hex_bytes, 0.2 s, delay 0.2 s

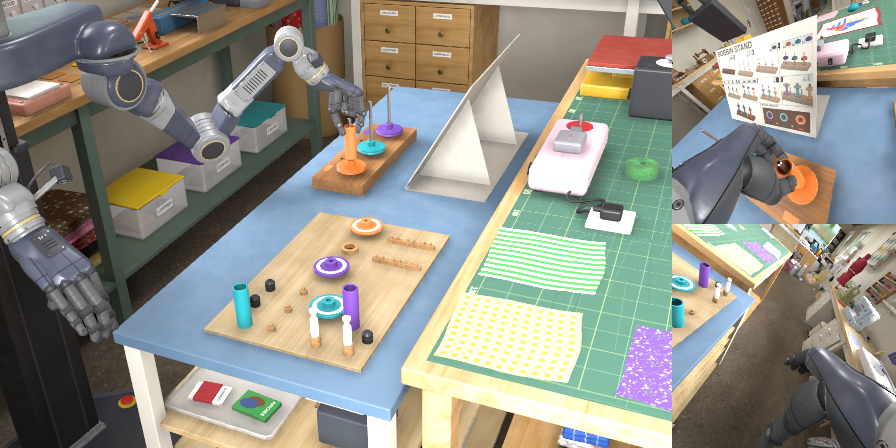R -402 636 919, 0 100 0, 85 0 -53, 96, tips 15 -12 123, 21 106 124, 4 106 125, -13 107 122, -28 104 102. L -1 669 1665, 7 97 -24, -94 -1 -34, 10, tips 15 -29 124, 15 -64 125, 7 -45 63, -10 -42 56, -22 -42 51. Base. Camera 808, -2 48 88, 100 5 0

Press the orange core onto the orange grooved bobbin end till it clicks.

8008008008008008000008008008008008008008008008008008008008008008007F1808831816807806FFF800800800800800800800800800800800800800800800800800800
